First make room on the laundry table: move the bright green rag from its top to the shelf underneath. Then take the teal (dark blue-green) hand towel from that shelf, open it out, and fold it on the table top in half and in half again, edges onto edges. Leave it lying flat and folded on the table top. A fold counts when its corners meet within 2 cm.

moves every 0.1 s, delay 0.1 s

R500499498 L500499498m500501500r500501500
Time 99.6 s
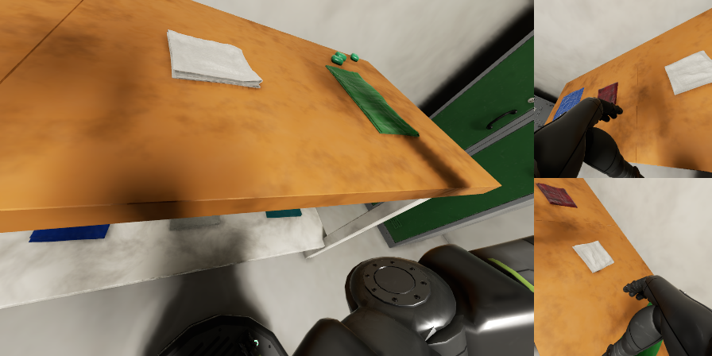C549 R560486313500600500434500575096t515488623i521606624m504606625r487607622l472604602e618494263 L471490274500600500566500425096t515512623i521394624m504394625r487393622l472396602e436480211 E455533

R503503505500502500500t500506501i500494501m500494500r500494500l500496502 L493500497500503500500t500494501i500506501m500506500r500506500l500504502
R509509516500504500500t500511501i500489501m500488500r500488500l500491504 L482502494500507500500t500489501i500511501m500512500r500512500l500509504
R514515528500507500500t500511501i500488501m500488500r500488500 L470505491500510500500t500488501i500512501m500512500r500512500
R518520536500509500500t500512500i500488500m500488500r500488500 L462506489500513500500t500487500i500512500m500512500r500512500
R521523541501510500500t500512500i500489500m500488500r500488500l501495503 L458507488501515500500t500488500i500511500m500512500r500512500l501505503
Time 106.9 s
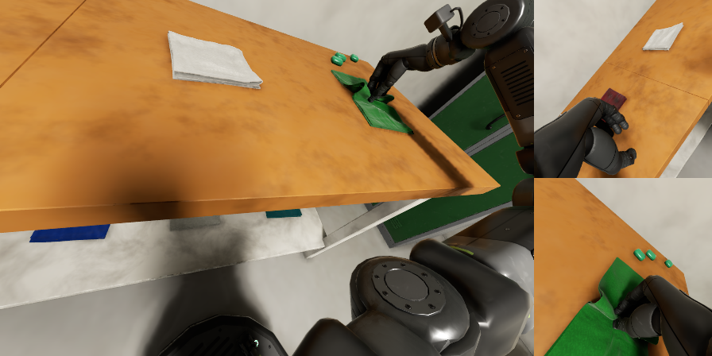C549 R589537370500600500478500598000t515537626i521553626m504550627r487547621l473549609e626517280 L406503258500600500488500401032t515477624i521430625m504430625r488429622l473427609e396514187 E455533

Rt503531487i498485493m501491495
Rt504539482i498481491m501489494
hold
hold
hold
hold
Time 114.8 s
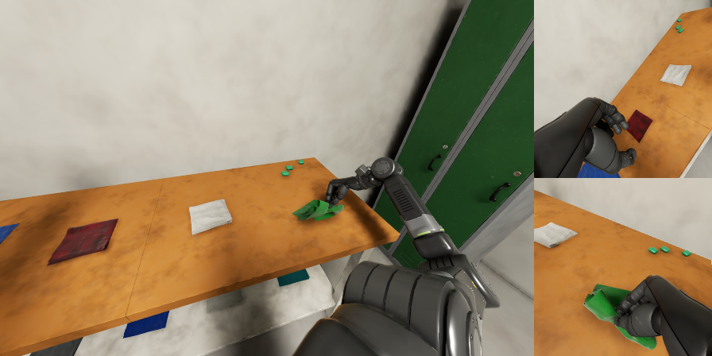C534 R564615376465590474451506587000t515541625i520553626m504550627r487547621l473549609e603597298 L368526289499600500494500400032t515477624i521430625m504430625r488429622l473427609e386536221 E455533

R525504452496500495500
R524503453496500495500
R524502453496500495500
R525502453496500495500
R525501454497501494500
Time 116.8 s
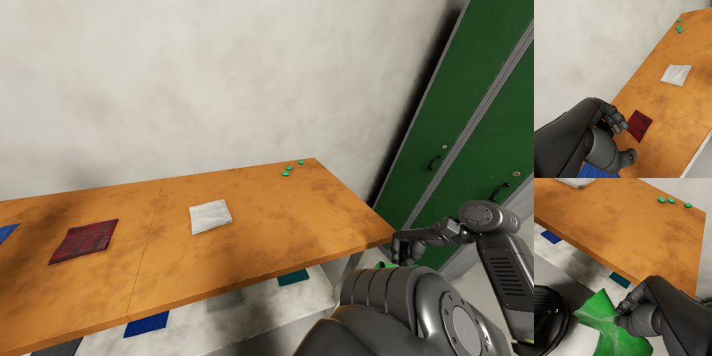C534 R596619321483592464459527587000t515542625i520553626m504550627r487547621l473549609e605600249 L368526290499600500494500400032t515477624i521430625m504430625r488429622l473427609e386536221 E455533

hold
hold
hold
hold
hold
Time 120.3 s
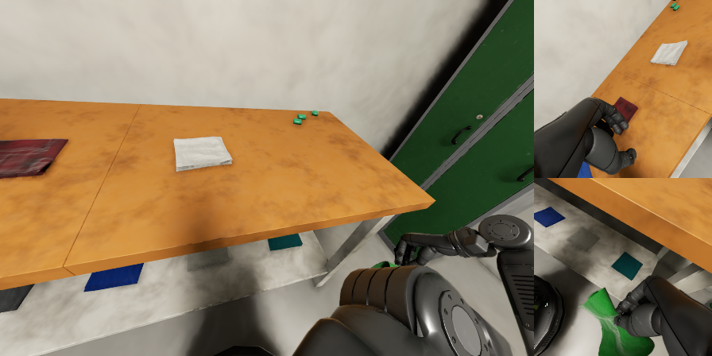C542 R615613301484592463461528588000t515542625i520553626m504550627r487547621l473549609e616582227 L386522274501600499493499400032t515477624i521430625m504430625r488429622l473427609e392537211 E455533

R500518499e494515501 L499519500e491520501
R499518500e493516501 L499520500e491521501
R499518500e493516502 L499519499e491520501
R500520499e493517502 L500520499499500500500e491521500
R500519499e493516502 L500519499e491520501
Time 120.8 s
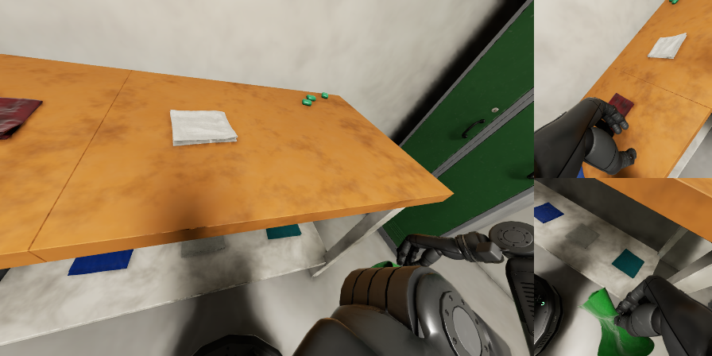C545 R622608292484592464462528588000t515542625i520553626m504550627r487547621l473549609e619575219 L393517268500600499491499400032t515477624i521430625m504430625r488429622l473427609e393533205 E455533

R500520500e492516502 L500520499e490522500
R500522500e491518503 L500522499e490524500
R499522499e491519503 L500521499e490524501
R500521499e491518503 L501519498e491522501
R500520499e491517503 L501518497501500500500e491521500
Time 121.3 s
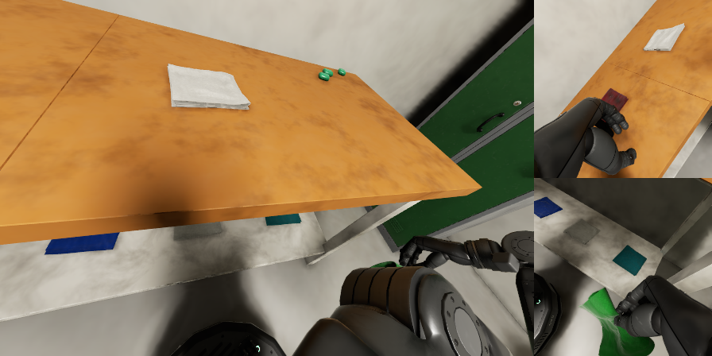C548 R631600281483592464464528589000t515542625i520553626m504550627r487547621l473549609e622565209 L401510262500600498489498401032t515477624i521430625m504430625r488429622l473427609e395525199 E455533

R500518499500500501500e491516503 L501516497e492519501
R500514499501500501500e491514504 L501512498e494515504
R501510499e493511503 L502507497e496511504
R501506499e496506502 L502502497
L503497496501500501500
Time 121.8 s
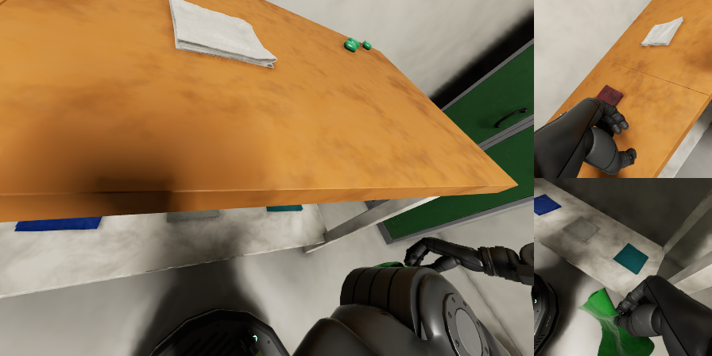C550 R639590269481592465466527590000t515542625i520553626m504550627r487547621l473549609e623555199 L409499255500600499487499401032t515477624i521430625m504430625r488429622l473427609e397516195 E455533

L502499498
R500500499500500500500
hold
hold
hold
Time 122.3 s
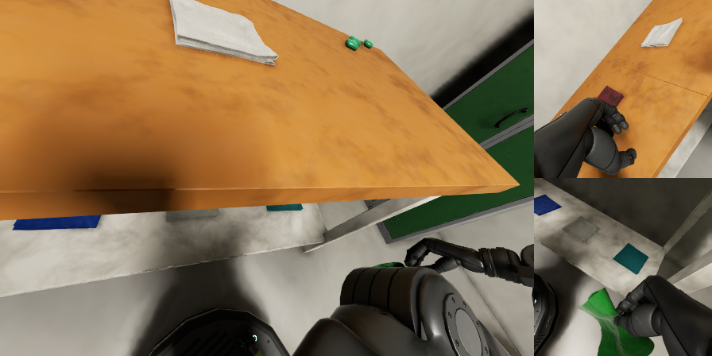C550 R639590269481592466466527590000t515542625i520553626m504550627r487547621l473549609e623555199 L410498255500600500487500401032t515477624i521430625m504430625r488429622l473427609e397516195 E455533

L500500499
hold
hold
hold
hold
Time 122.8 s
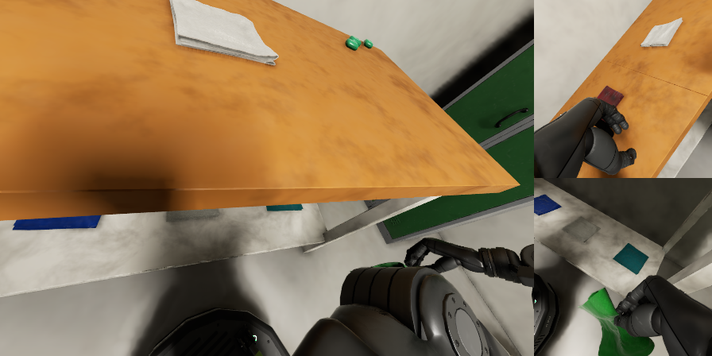C550 R639590269481592465466527590000t515542625i520553626m504550627r487547621l473549609e623555199 L410498255500600500487500401032t515477624i521430625m504430625r488429622l473427609e397516195 E455533

hold
R489506503
R476514508
R465521512
R460525515501500501500
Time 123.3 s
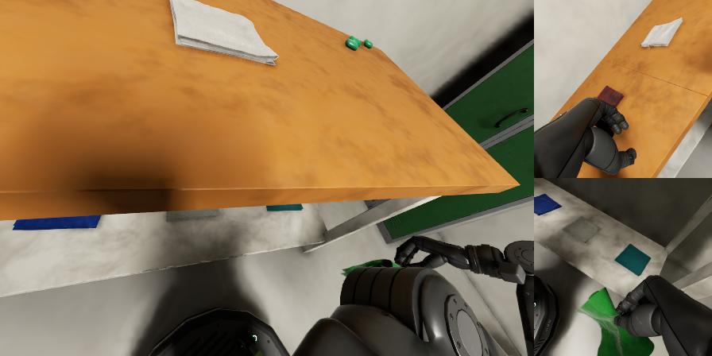C550 R633595271481592465466527590000t515542625i520553626m504550627r487547621l473549609e622557199 L410498255500600500487500401032t515477624i521430625m504430625r488429622l473427609e397516195 E455533

R458526518
R458526520
R457525522501500500500
R457525524502500500500
R458524525503500499500
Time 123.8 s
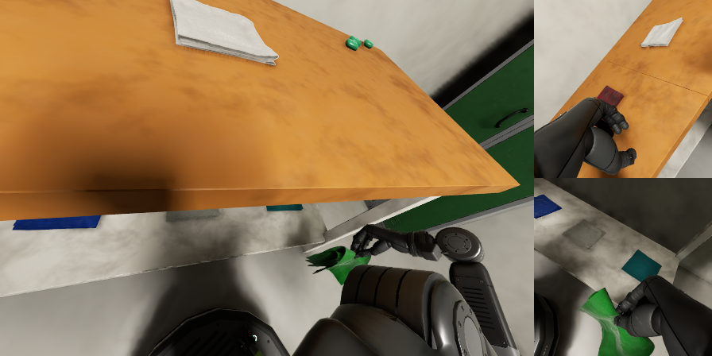C550 R610609282481592466465526590000t515542625i520553626m504550627r487547621l473549609e621567201 L410498255500600500487500401032t515477624i521430625m504430625r488429622l473427609e397516195 E455533

R458524526
R459523527503500499500e503524525
R460522529503501499500e503525529
R461521530503501499500e501527533
R461521531504501499500e499526537
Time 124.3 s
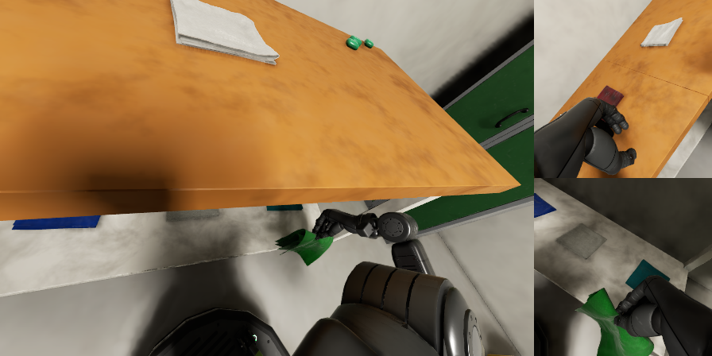C550 R588622297482594470466523591000t515542625i520553626m504550627r487547621l473549609e623578212 L410498255500600500487500401032t515477624i521430625m504430625r488429622l473427609e397516195 E455533

R462521532504501499500
R461520533504501499500
R462520534504501498500
R463519534505501498500
R464519535505501499500
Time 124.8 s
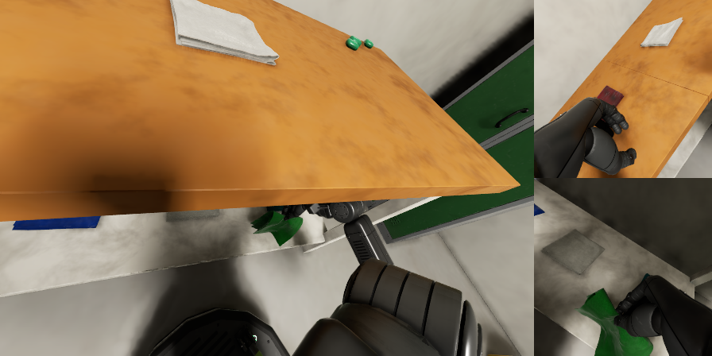C550 R568634315485596476468518593000t515542625i520553626m504550627r487547621l473549609e621592234 L410498255500600500487500401032t515477624i521430625m504430625r488429622l473427609e397516195 E455533

R464518535505501499500e480524541
R464518537505501498500e476523541
R466518536505501498500e474520537
R469523530505501498500e473519528
R475531518504501498500
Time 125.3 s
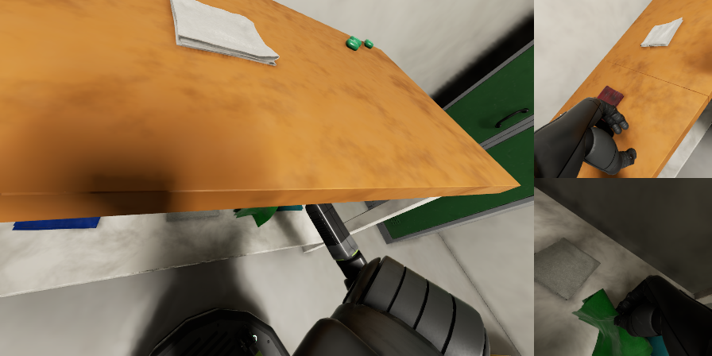C550 R549644335487598484470511595000t515542625i520553626m504550627r487547621l473549609e611603255 L410498255500600500487500401032t515477624i521430625m504430625r488429622l473427609e397516195 E455533

R487538498
R500542479
R507546469501500501500
R508545468
R507543470
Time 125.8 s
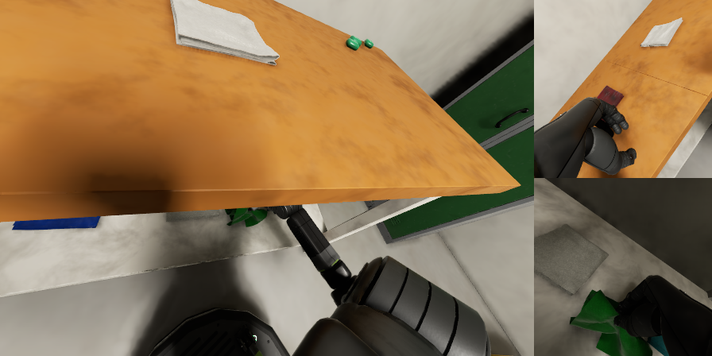C550 R546666329488598487470509595000t515542625i520553626m504550627r487547621l473549609e604609250 L410498254500600500487500401032t515477624i521430625m504430625r488429622l473427609e397516195 E455533

R506539473
R505531478
R505523483
R502512491
R501503497
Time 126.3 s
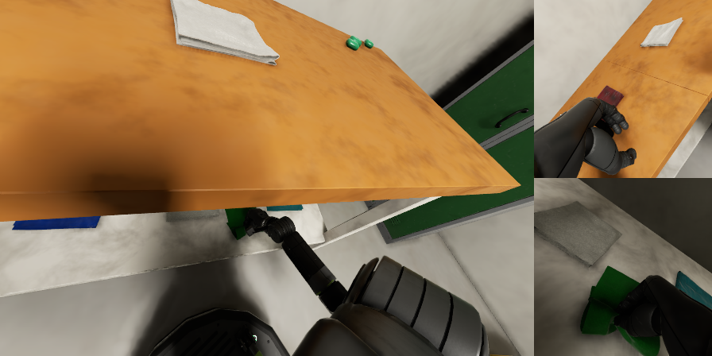C550 R548683317488598487470509595000t515542625i520553626m504550627r487547621l473549609e602610238 L410498255500600500487500401032t515477624i521430625m504430625r488429622l473427609e397516195 E455533

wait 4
R501499500
hold
hold
hold
Rt504530485i499482492m501491494r500503501l499502500
Rt502511494i500499499m500504498r499511502l498508501
Rt500489499i500512499m500515499r499521501l498521501
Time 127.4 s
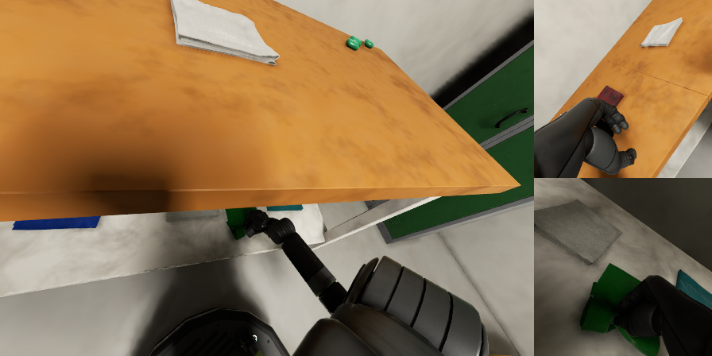C550 R549684317488598487471509595000t516542625i523553626m504550627r487548622l472550609e602610237 L410498255500600500487500401032t515477624i521430625m504430625r488429622l473427609e397516195 E455533

Rt499480499i498518499m500519499r500522500l500522500
Rt499476500i499518498
Rt499486501i500510500m500510500r501507499
Rt500495500i500503500l501503499
hold
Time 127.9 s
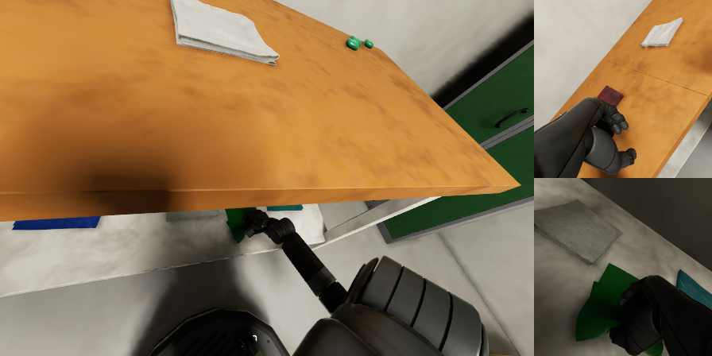C550 R549684317488598487471509595036t515521624i521573625m504571625r487572622l472573610e602610237 L410498255500600500487500401032t515477624i521430625m504430625r488429622l473427609e397516195 E455533

Rt500501500i500499500
hold
hold
R504486500
R509473502
R517465508501500499500
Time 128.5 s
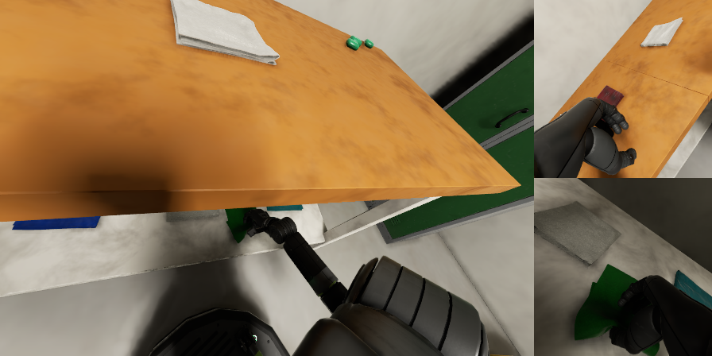C550 R550680317488598487471509595035t515522624i521572625m504572625r488572621l472575609e603610237 L410498255500600500487499401032t515477624i521430625m504430625r488429622l473427609e398516195 E455533

R524466514501501498500
R530478524502502498500
R535494531502503498500
R537504535502503497500
R537506536503503497500
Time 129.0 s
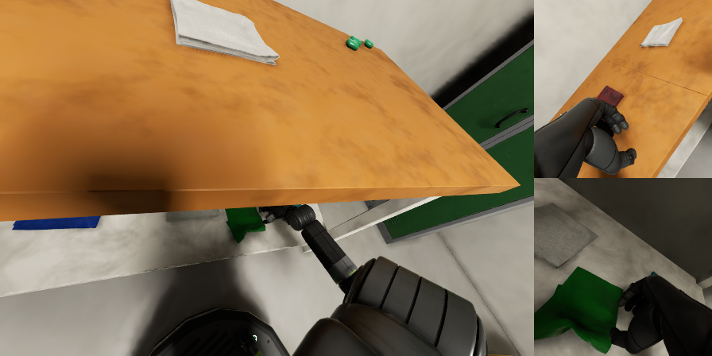C550 R565670329491599490474507596035t515522624i521572625m504572625r488572621l472575609e613603243 L410498255500600500487500401032t515477624i521430625m504430625r488429622l473427609e397516195 E455533

R537507536504503497500
R537508536504504497500
R537508536503504497500
R536507535503503496500
R534506533503503496500
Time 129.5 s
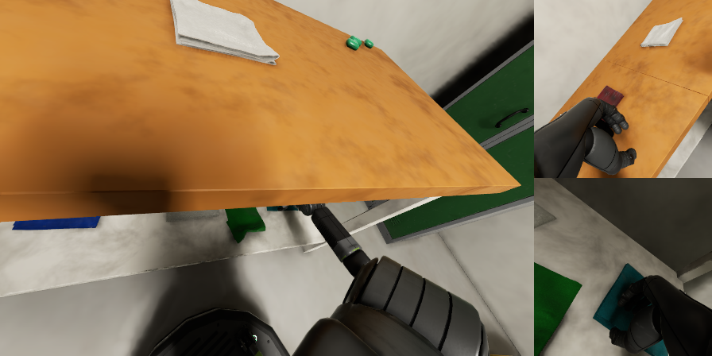C550 R584675348496600496480503598035t515522624i521572625m504572625r488572621l472575609e615599256 L410498255500600500487500401032t515477624i521430625m504430625r488429622l473427609e397516195 E455533

R531506530503503497500
R524504523503502498500
R518502517502502498500
R510500509
hold
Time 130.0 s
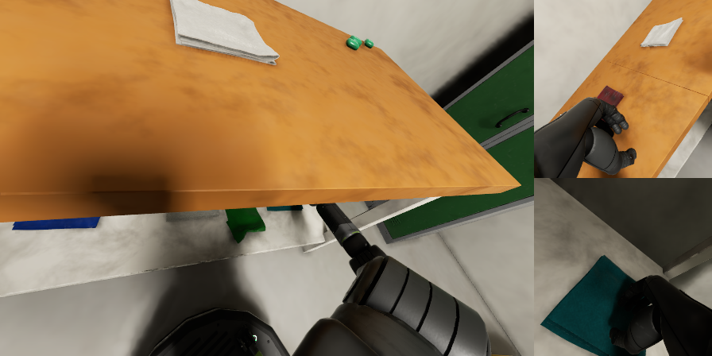C550 R598678361500600499485501599035t515522624i521572625m504572625r488572621l472575609e614597267 L410498255500600500487499401032t515477624i521430625m504430625r488429622l473427609e397516194 E455533

hold
R500499499
hold
R500500499
R500506499
R501514499
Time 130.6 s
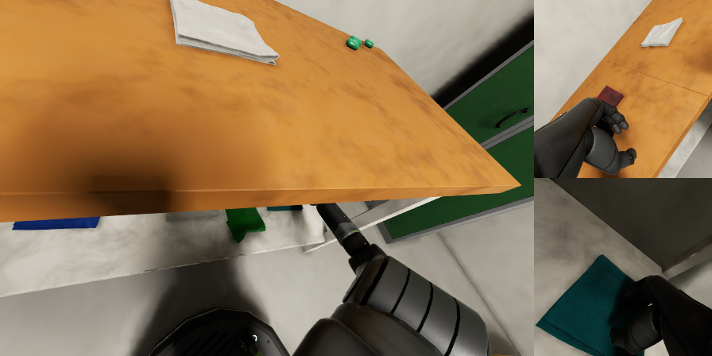C550 R598679362500600500485500599035t515522624i521572625m504572625r488572621l472575609e614597268 L410498255500600500487499401032t515477624i521430625m504430625r488429622l473427609e397516194 E455533

R502518499501500500500
R502517500
R501514500
R500510499
R500505499
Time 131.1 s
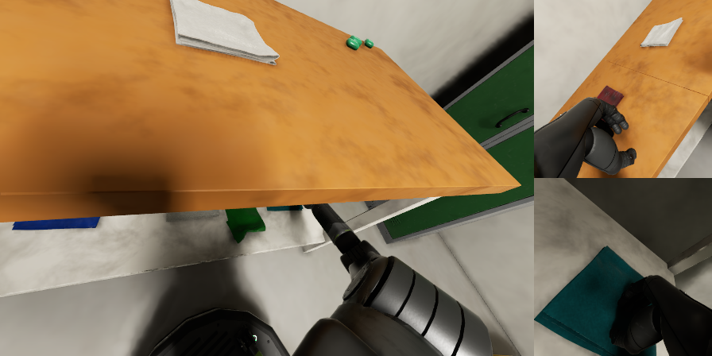C550 R599688362500600500485500599035t515522624i521572625m504572625r488572621l472575609e610599271 L410498255500600500487499401032t515477624i521430625m504430625r488429622l473427609e397516194 E455533

hold
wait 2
Rt500505500i500495500m500495500r500495500l500495500
hold
Ri500495500m500495500r500495500l500494500
Rt500504500i500495500m500495500r500495500l500495500
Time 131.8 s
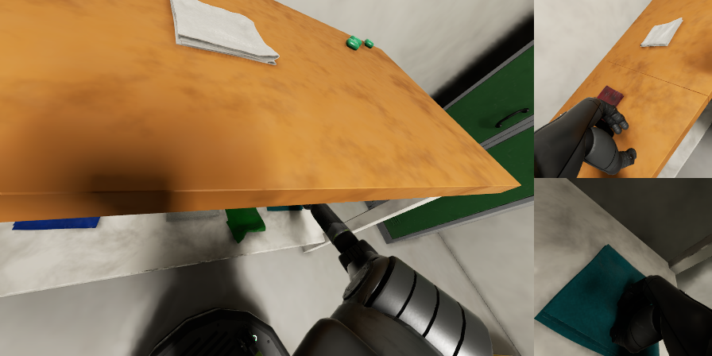C550 R599689362500600500485500599029t515525624i521569625m504569625r488569622l472571609e609600271 L410498255500600500487499401032t515477624i521430625m504430625r488429622l473427609e397516194 E455533

R500499500t500504500i500495500m500495500r500495500l500495500
Rt500504500i500495500m500495500r500495500l500495500
Rt500504500i500494500m500495500r500495500l500495500
R500499499t500504500i500494500m500494500r500495500l500495500
Rt500505500i500494500m500494500r500495500l500495500
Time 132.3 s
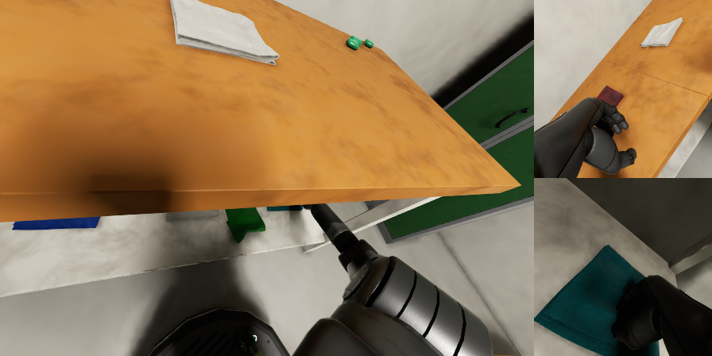C550 R599689362500600501485500599017t515530624i521562626m504562626r488561622l472563609e609600271 L410498255500600500487499401032t515477624i521430625m504430625r488429622l473427609e397516194 E455533

Rt500505500i500494500m500494500r500495500l500495500
Rt500505500i500494500m500494500r500495500l500495500
Rt500505500i500493500m500494500r500495500l500495500
Rt500506500i500493499m500493499r500495500l501495500
Rt500506499i500494498m500493499r500495500l501495500
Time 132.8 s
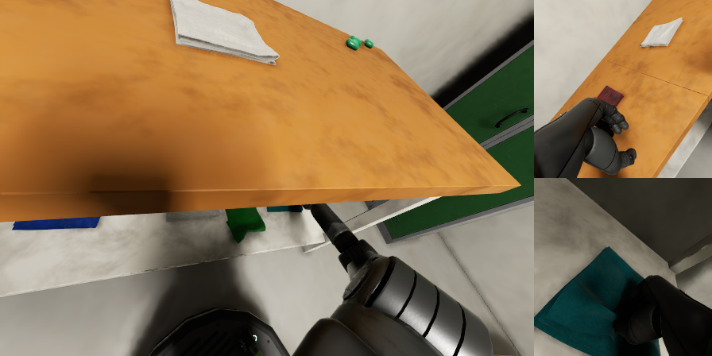C550 R599689362500600501485499599002t515536625i521553626m504554626r488554622l472556609e609600271 L410498255500600500487499401032t515477624i521430625m504430625r488429622l473427609e397516195 E455533

Rt500507499r500495500l501495500
Rt500506499i500498499m500499499l500496500
Rt501516494i499492497m501496497
R500498499t503527488i498485494m501492495
Rt504534482i497480491m501490494
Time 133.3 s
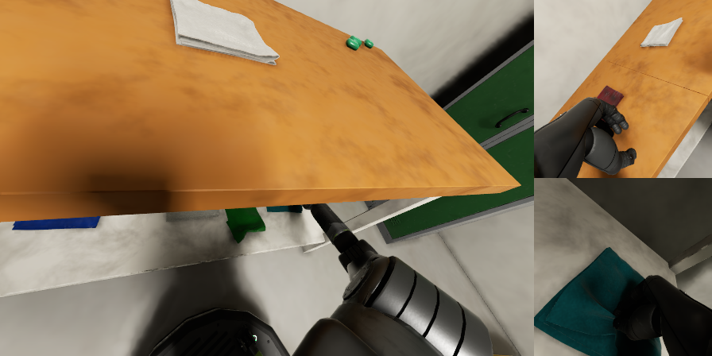C550 R599689362500600500485500599000t515538625i522551626m504550626r488547622l472549609e609600271 L410498255500600500487499401032t515477624i521430625m504430625r488429622l473427609e397516195 E455533

R500499500t505533483
Rt505532484m501490495
hold
hold
R500498500t505532484m501489495
hold
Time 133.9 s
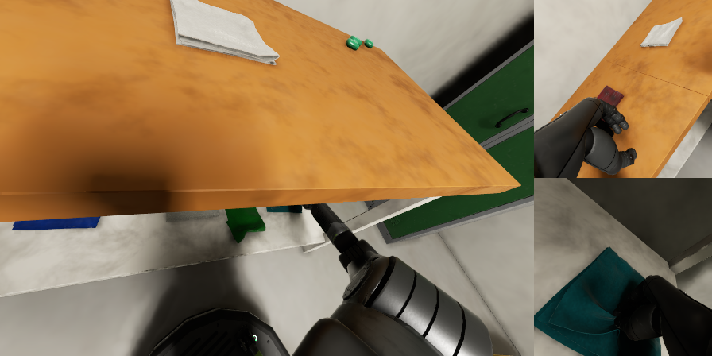C550 R599689362500600500485500599000t514541624i522550626m505550626r488547622l472549609e609600271 L410498255500600500487499401032t515477624i521430625m504430625r488429622l473427609e397516194 E455533

hold
hold
Rm497489494
R500499499
hold
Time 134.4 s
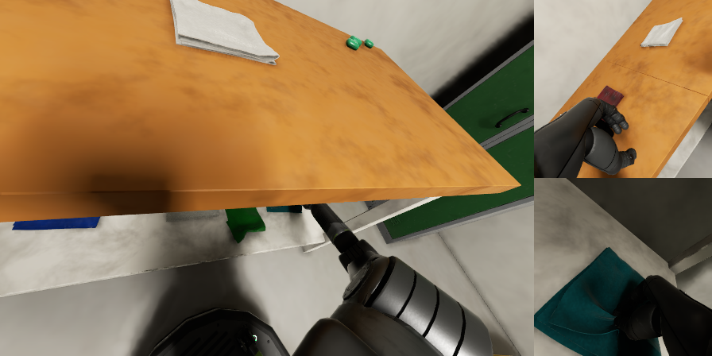C550 R599689362500600500485500599000t515541624i522550626m506550626r488547622l472549609e609600271 L410498255500600500487499401032t515477624i521430625m504430625r488429622l473427609e397516194 E455533

hold
hold
R500491500i497480491
R500483500
R500479500
R500479499
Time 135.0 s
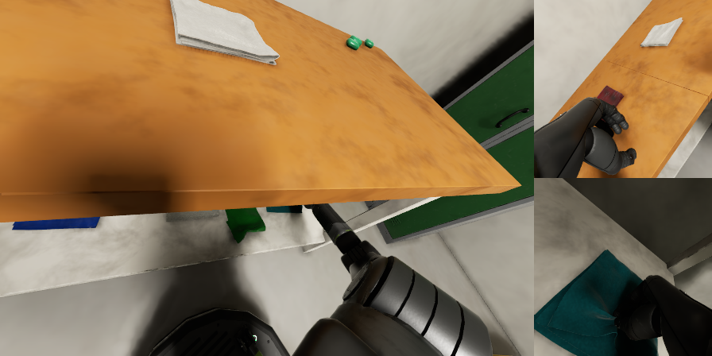C550 R599686362500600500485500599000t514541624i521550625m504550626r488547622l472549609e611599270 L410498255500600499487499401032t515477624i521430625m504430625r488429622l473427609e397516194 E455533

R500481499
R500483500
R500490500
hold
hold
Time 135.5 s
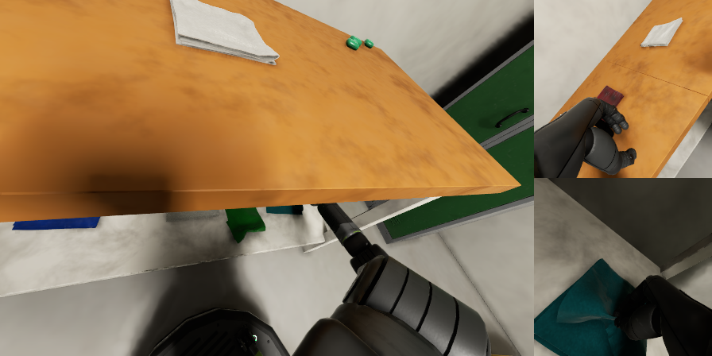C550 R599677362500600501485500599000t514541624i521550625m504550626r488547622l472549609e615596268 L410498255500600500487499401032t515477624i521430625m504430625r488429622l473427609e397516194 E455533

hold
hold
R500506499
R500514499
R500519499
R500518500
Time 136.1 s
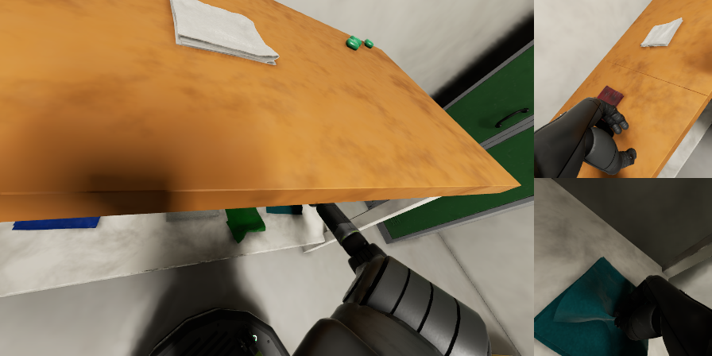C550 R599681362500600500485500599000t514541624i521550625m504550626r488547622l472549609e613597269 L410498255500600500487499401032t515477624i521430625m504430625r488429622l473427609e397516194 E455533

R500515500
R500511499
R500506499
hold
hold
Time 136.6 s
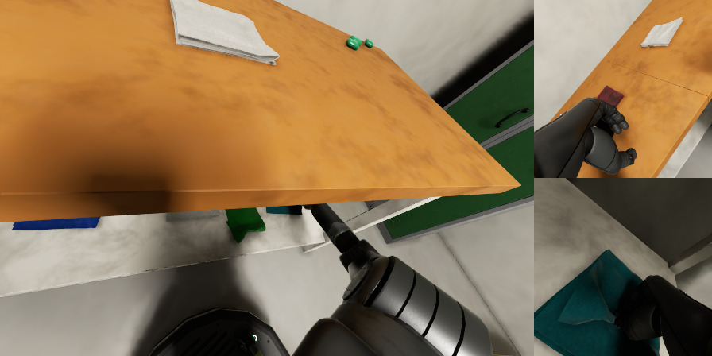C550 R599688362500600500485500599000t514541624i521550626m504550626r488547622l472549609e609600271 L410498255500600500487499401032t515477624i521430625m504430625r488429622l473427609e397516194 E455533

hold
Rt505528486i498484492m500492495r500502500l499502500
Rt503510495i500499499m500504499r500507500l498510501
Rt502488500i500515501m500513500r499518501l499521501
Rt501479501i500521500m501517500r500520500l501522500
Rt501476501i499521499m501514499
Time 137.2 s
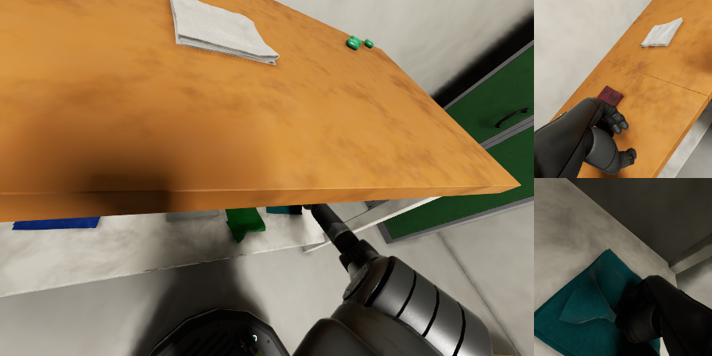C550 R599689361500600500485500599004t515538623i522557626m504558625r487559622l471563610e609600271 L410498255500600499487499401032t515477624i521430625m504430625r488429622l473427609e397516194 E455533

Rt500487501i498517498m500512500r501509499l501508499
Ri498510498r500506500
Rt500501500i500501500l500502500
Ri501496501m500501500
hold
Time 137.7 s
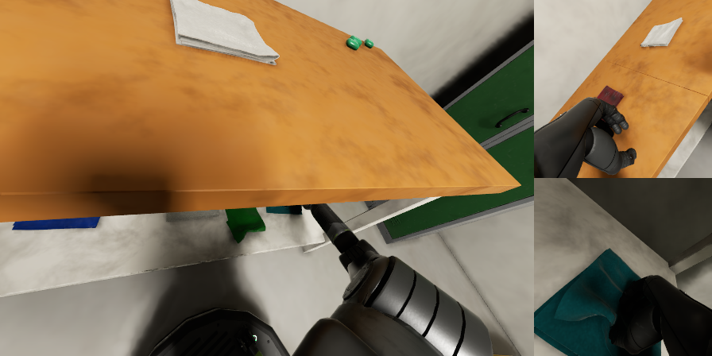C550 R599689362500600500485500599038t515521625i520576624m504572625r487573622l472575609e609600271 L410498255500600500487499401032t515477624i521430625m504430625r488429622l473427609e397516194 E455533

hold
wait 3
R500499500
R500500500
R500500499
R500500499
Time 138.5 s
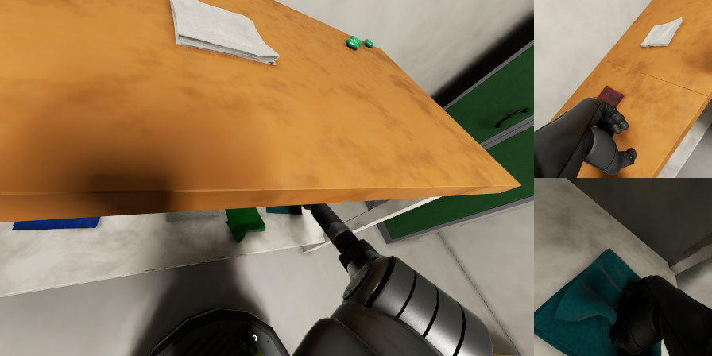C550 R599689362500600501485500599036t515521624i521573625m504572625r487573622l472575609e609600272 L410498255500600500487499401032t515477624i521430625m504430625r488429622l473427609e397516194 E455533

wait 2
Rt500503500i500498500m500498500r500497500l500497500
Rt500505500i500496500m500496500r500495500l500495500
Ri500496500m500496500r500495500
R500499499t500505500i500496500m500496500r500495500l501495500
Rt500505500i500495500m500496500r500495500l501495500
